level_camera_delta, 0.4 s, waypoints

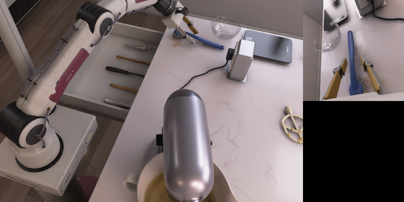R 209 860 1024, 66 75 0, -33 29 -90, 45. Camera 1809, 2 80 60, 100 -2 0

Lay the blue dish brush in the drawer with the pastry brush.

R495503507501500500500
